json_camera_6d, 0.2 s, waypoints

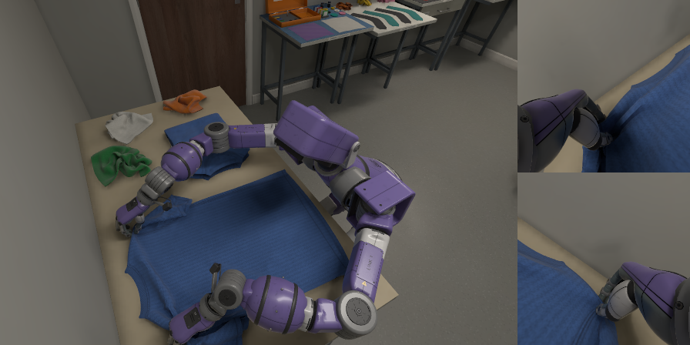R -425 200 1001, -17 74 66, -86 21 -46, 5, tips 15 37 125, 21 56 125, 4 57 125, -13 57 122. L -196 430 788, -17 74 66, 86 -21 46, 8, tips 15 -34 125, 21 -57 125, 4 -58 125, -13 -58 121. Base. Camera 1697, 2 -69 -73
{"right": {"position": [-0.425, 0.200, 1.001], "rotation": [0.482, 0.643, -0.595, -0.860, 0.214, -0.464], "gripper": 0.005, "thumb": [0.015, 0.037, 0.125], "index": [0.021, 0.056, 0.125], "middle": [0.004, 0.057, 0.125], "ring": [-0.013, 0.057, 0.122]}, "left": {"position": [-0.196, 0.430, 0.788], "rotation": [-0.479, -0.644, 0.597, 0.861, -0.213, 0.461], "gripper": 0.008, "thumb": [0.015, -0.034, 0.125], "index": [0.021, -0.057, 0.125], "middle": [0.004, -0.058, 0.125], "ring": [-0.013, -0.058, 0.121]}, "base": [0.000, 0.000, 0.000]}

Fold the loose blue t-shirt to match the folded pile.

{"right": {"position": [-0.424, 0.200, 1.000], "rotation": [0.482, 0.643, -0.595, -0.859, 0.214, -0.464], "gripper": 0.011, "thumb": [0.015, 0.034, 0.125], "index": [0.021, 0.059, 0.125], "middle": [0.004, 0.059, 0.125], "ring": [-0.013, 0.060, 0.122]}, "left": {"position": [-0.195, 0.429, 0.787], "rotation": [-0.479, -0.640, 0.600, 0.859, -0.201, 0.471], "gripper": 0.011, "thumb": [0.015, -0.034, 0.125], "index": [0.021, -0.060, 0.125], "middle": [0.004, -0.060, 0.125], "ring": [-0.013, -0.060, 0.121]}, "base": [-0.001, 0.000, 0.000]}
